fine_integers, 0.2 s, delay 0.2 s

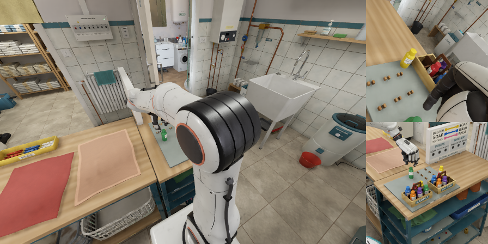R 590 -43 134, 0 0 -100, 50 -86 0, 22, tips 21 36 176, 22 97 178, 9 62 105, -14 57 94, -31 56 85. Base. Camera 16 117 670, 67 -35 -65, -46 -89 0
59014,-4297,13439,-30315,-8216,32,2202,2098,3598,17629,2184,9710,17823,903,6150,10537,-1427,5675,9375,-3053,5580,8463,0,0,0

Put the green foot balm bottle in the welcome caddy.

59145,-4284,10605,-30257,-8198,175,1191,2113,4213,17728,2129,8734,17837,890,6157,10557,-1433,5727,9357,-3001,5549,8406,6,-2,-1
